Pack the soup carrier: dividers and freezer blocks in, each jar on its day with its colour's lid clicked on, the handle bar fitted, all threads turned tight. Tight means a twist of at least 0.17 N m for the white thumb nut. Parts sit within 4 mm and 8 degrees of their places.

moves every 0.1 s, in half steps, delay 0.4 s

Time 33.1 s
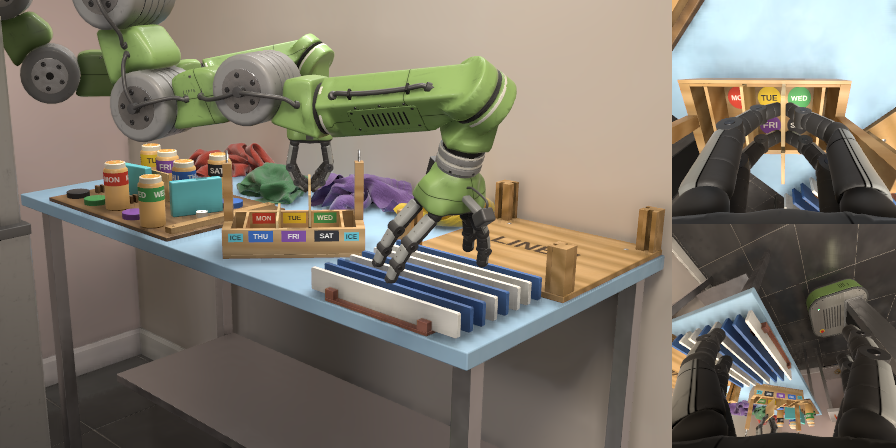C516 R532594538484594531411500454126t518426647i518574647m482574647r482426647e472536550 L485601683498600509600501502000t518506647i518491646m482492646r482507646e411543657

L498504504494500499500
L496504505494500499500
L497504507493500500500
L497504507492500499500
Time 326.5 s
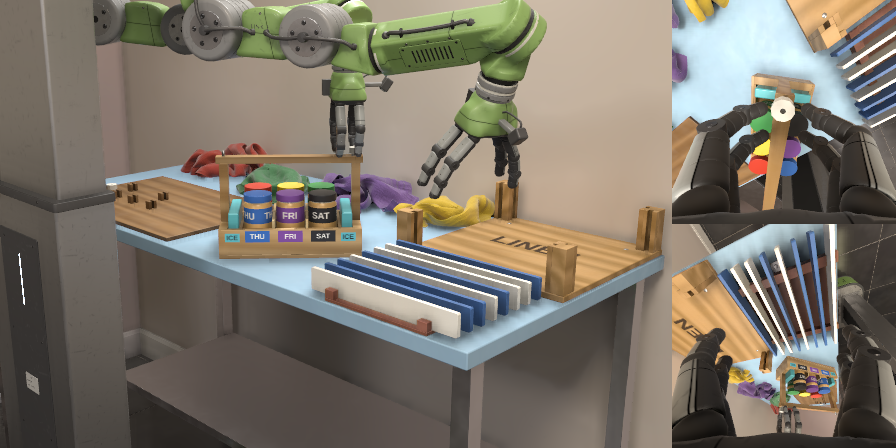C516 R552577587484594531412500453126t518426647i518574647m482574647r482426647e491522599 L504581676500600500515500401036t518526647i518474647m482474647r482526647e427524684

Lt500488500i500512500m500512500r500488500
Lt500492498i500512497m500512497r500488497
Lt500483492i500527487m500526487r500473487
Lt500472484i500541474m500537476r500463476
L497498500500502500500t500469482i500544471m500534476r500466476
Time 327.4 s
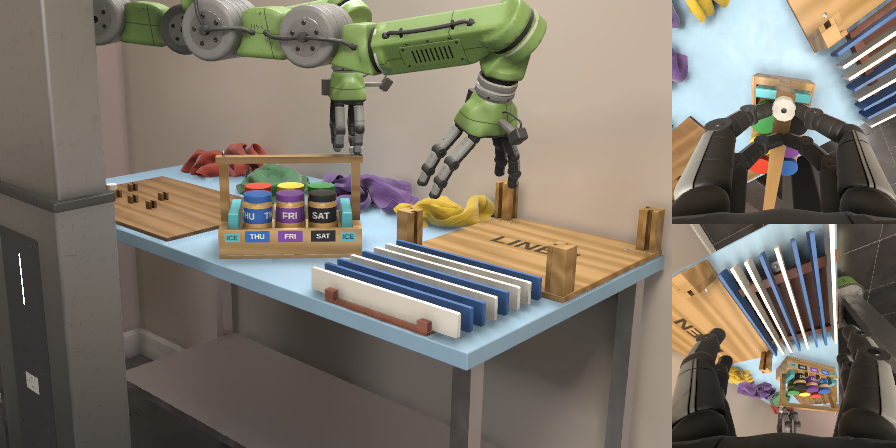C516 R552577587484594531412500453126t518426647i518574647m482574647r482426647e491522599 L503581676499600500515500401019t519517645i518482646m482495640r482505640e427524684

L500496503500522500500e504486499
hold
hold
hold
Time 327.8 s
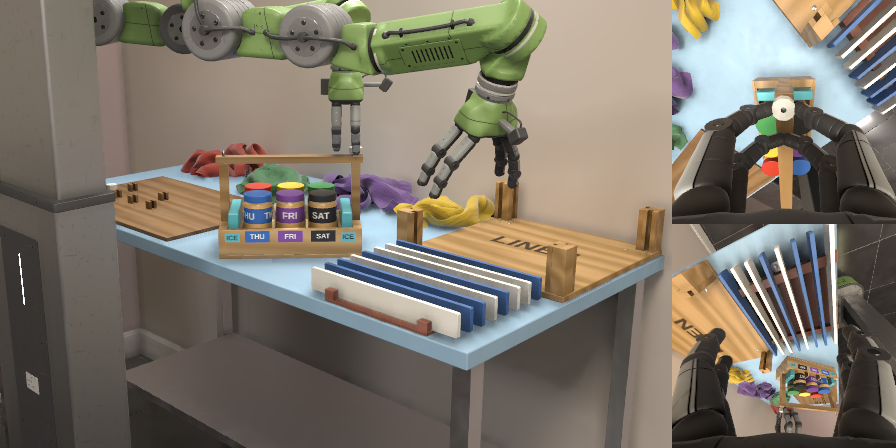C516 R551577587484594531412500453126t518426647i518574647m482574647r482426647e491522599 L503581677500600500496500400019t520517645i518482646m482496641r482505641e426524684

L500492500t500477488i500535480m500524485r500476485
L500486500t500492497i500513495m500509496r500491496
L502480499t500501500i500499500m500500501r500500501
L502472499t500501500m500499500r500501500
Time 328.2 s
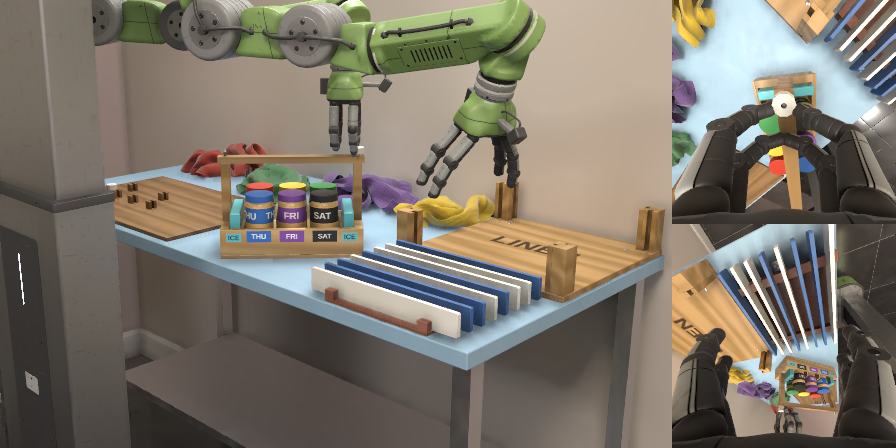C516 R551577587484594531412500453126t518426647i518574647m482574647r482426647e491522599 L503581677500600500489500401016t518515645i518484646m482496641r482505641e426522684

L500466500t500501499i500499499m500499499r500501499
L493478500t500505500i500496500m500493500r500507500
L496486501t500509501i500492501m500485503r500514503
Lm500484504r500515504
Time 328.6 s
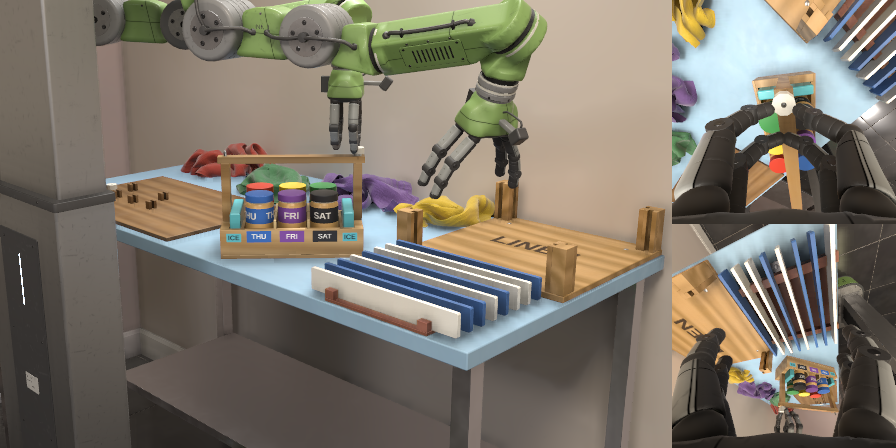C516 R552577587484594531412500453126t518426647i518574647m482574647r482426647e491522599 L503579677499600500489500401019t518517645i518481646m482494643r482507642e426522684

Lt500505501m500487503r500512503
L496500501r500507502
Lm500496501r500504501
Li500499500r500503501
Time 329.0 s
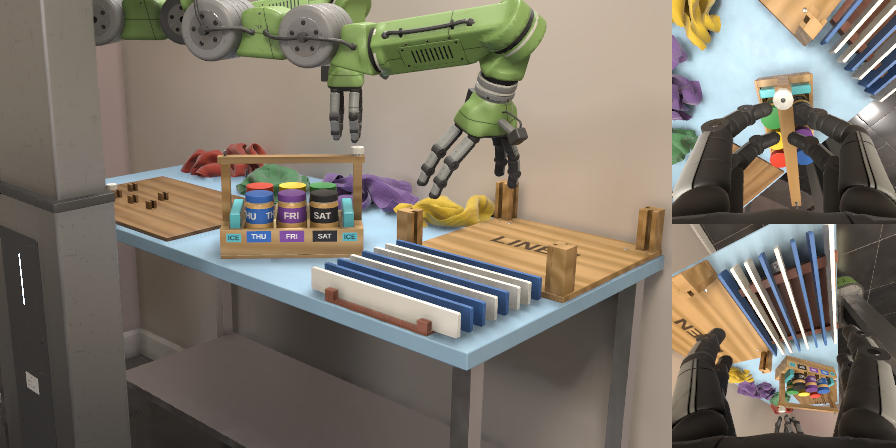C516 R551577587484594531412500453126t518426647i518574647m482574647r482426647e491522599 L503575677500600500489500401029t518522646i518478646m482485644r482515644e426520684

Lm500498501
hold
L498500501500506500500
L501504502500518500500
L501510502500520500500
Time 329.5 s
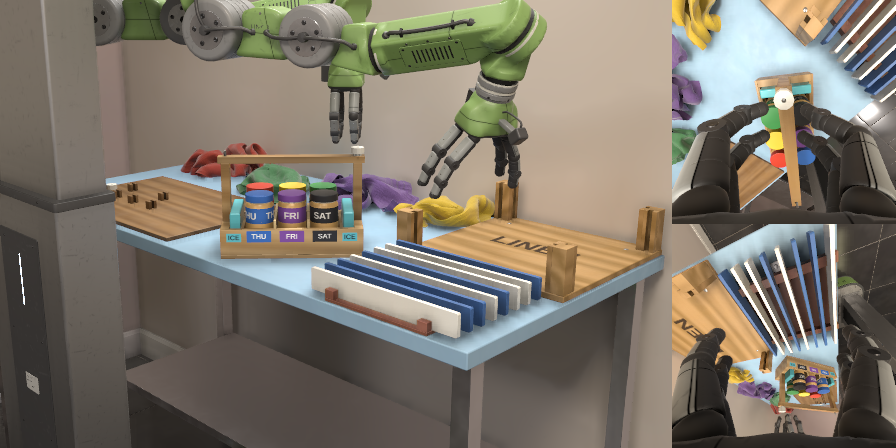C516 R552577587484594531412500453126t518426647i518574647m482574647r482426647e491522599 L503575677500600500489500401035t518526646i518474647m482475646r482525646e426520684

L501518502500514500500
L498522501500508500500
L497520500
L496516501
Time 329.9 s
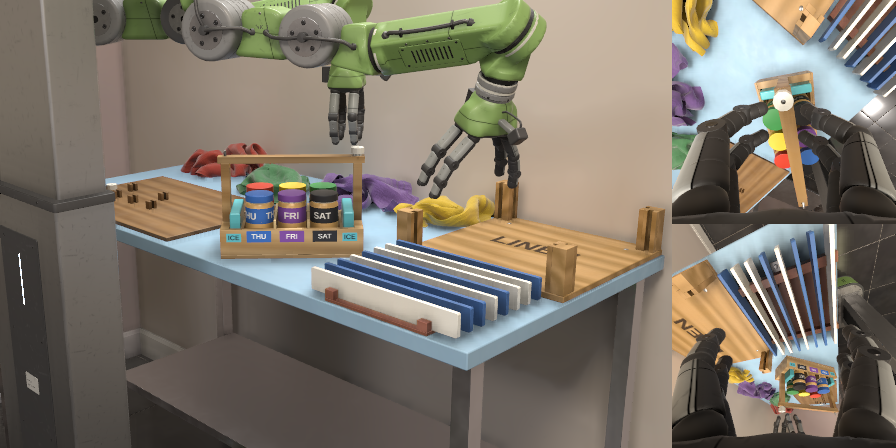C516 R552577587484594531412500453126t518426647i518574647m482574647r482426647e491522599 L504576677500600500481500402036t518526646i518474647m482474647r482526647e427519684

L497506500500500497500
hold
hold
hold
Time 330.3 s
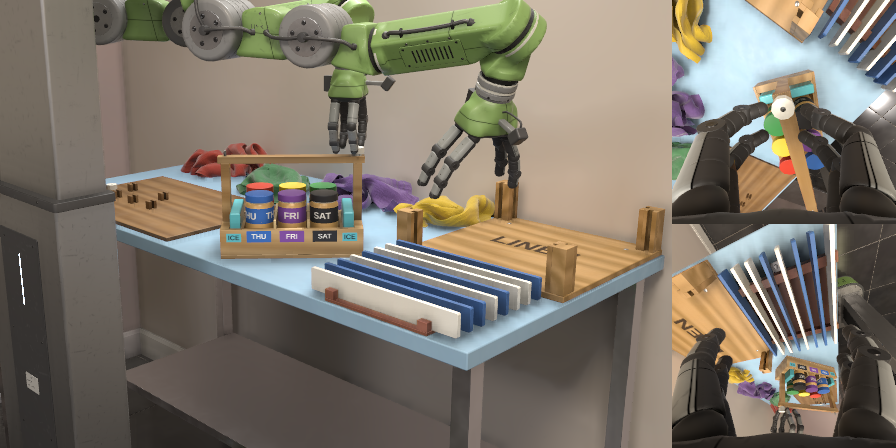C516 R552577587484594531412500453126t518426647i518574647m482574647r482426647e491522599 L504581677499600500476500403036t518526646i518474647m482474647r482526647e427521684

hold
Lt500498500i500503500m500503500r500497500
Lt500492500i500508500m500509500r500492500
Lt500489500i500512500m500512500r500488500
Lt500497499i500506498m500506498r500494498
Lt500489495i500520492m500519492r500481492
